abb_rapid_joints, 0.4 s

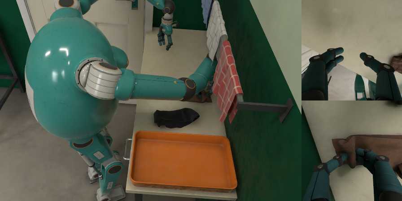R joints 72 24 -53 50 -117 86 64, 582 -125 799, 0 1 -100, -88 48 0, 19, tips 0 -20 145, 12 17 146, -12 17 146. L joints 103 55 -111 82 -69 61 -47, 532 237 890, 1 -1 -100, 5 -100 1, 40, tips 0 29 145, 12 -28 147, -12 -28 147. Torso joints 482. Base. Camera -131 -856 1760, 33 61 -72, 90 -44 4
T_ROB_R: MoveAbsJ [72.0,23.7,-53.3,49.9,-116.8,85.8,64.1], vmax, fine, tool0;
T_ROB_R: g_MoveTo 19.5;
T_ROB_R: Set_thumb [0.0,-19.5,144.9];
T_ROB_R: Set_index [11.5,16.9,145.7];
T_ROB_R: Set_middle [-11.5,17.2,145.9];
T_ROB_L: MoveAbsJ [103.2,54.7,-111.5,82.1,-69.4,60.5,-47.3], vmax, fine, tool0;
T_ROB_L: g_MoveTo 39.5;
T_ROB_L: Set_thumb [0.0,28.7,145.3];
T_ROB_L: Set_index [11.5,-27.9,146.7];
T_ROB_L: Set_middle [-11.5,-27.9,146.9];
Set_torso [482.0];
Set_base [0.0,0.0,0.0];

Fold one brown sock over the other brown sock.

T_ROB_R: MoveAbsJ [70.8,26.5,-53.7,57.4,-118.6,85.8,68.3], vmax, fine, tool0;
T_ROB_R: g_MoveTo 33.3;
T_ROB_R: Set_thumb [0.0,-26.4,145.3];
T_ROB_R: Set_index [11.5,25.2,146.2];
T_ROB_R: Set_middle [-11.5,25.1,146.3];
T_ROB_L: MoveAbsJ [103.9,53.9,-111.2,86.1,-70.3,58.5,-41.4], vmax, fine, tool0;
T_ROB_L: g_MoveTo 28.9;
T_ROB_L: Set_thumb [0.0,21.3,144.1];
T_ROB_L: Set_index [11.5,-21.6,145.6];
T_ROB_L: Set_middle [-11.5,-21.6,145.7];
Set_base [0.1,0.1,0.0];
